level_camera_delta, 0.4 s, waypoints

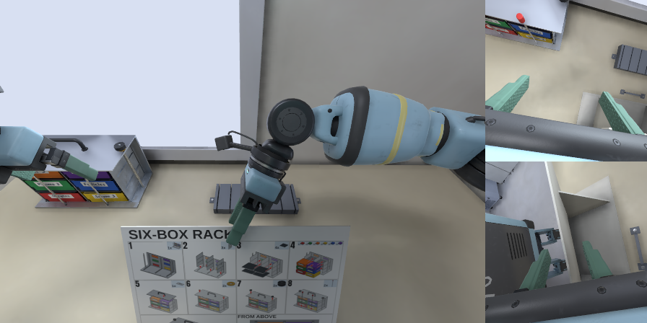R -14 334 171, -42 78 -46, 0 51 86, 51. L -341 263 240, 0 93 38, 100 0 -1, 110. Base. Head 0 44. Camera 596, 0 70 72, 100 0 0

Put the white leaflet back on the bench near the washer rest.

R539461524508529492530 L500500500 B500500500 E499500
